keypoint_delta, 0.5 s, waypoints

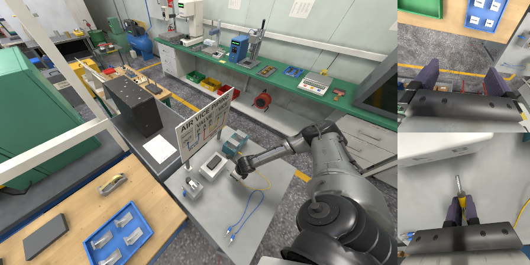R 224 803 329, -12 99 10, 68 0 74, 13. L -404 320 -151, 0 100 0, 69 0 73, 94. Base. Camera 1717, 0 77 64, 100 0 0

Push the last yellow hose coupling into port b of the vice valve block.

R496506504508500510492500492 L500500500
